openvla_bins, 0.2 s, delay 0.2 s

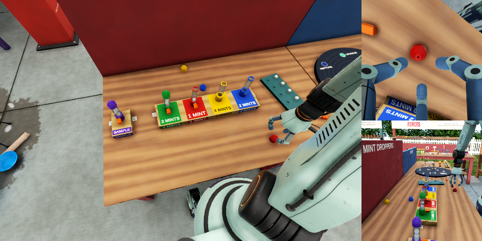R 408 51 665, 0 47 88, -96 23 -13, 49, tips 0 -32 147, 28 16 146, -28 16 146. Base. Head -14 62. Camera 685, 0 -47 -88

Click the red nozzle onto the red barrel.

131 138 145 128 129 128 87 128 128 128 128 128 128 128 128 128 128 128 128 128 128
